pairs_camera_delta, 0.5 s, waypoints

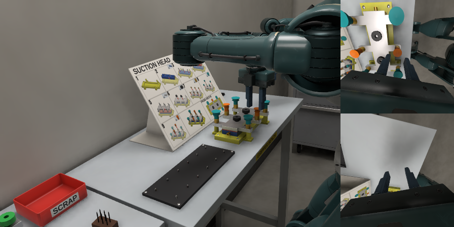R 409 -152 1298, 8 94 35, 98 0 -21, 41. L 289 -30 1050, 8 93 35, 64 22 -74, 37. Base. Camera 468, -8 -93 -35

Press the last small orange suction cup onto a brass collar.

R: position x=+0 y=+0 z=+0 rotation rx=+0.0 ry=+0.1 rz=+0.0 | L: position x=-69 y=-17 z=-92 rotation rx=+0.2 ry=-0.2 rz=+0.4 | base forward=+0 left=+0 turn_left=+0.0
